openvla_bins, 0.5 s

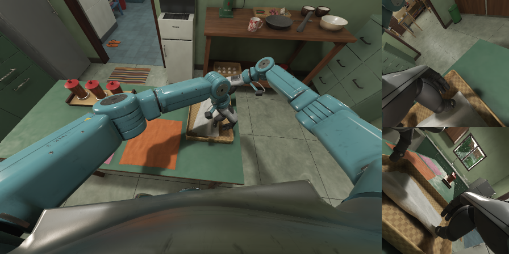R 160 -169 672, -23 39 89, -97 -21 -15, 26, tips 15 26 124, 21 68 125, 4 67 125. L 131 -3 572, -24 47 85, -96 -22 -15, 27, tips 15 -26 124, 21 -68 125, 4 -68 125. Base. Camera 1348, 0 -51 -86

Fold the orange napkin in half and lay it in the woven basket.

108 130 115 128 128 128 223 128 105 128 128 151 128 128 151 128 108 130 115 128 129 128 221 128 150 128 128 106 128 128 106 128 128 128 128
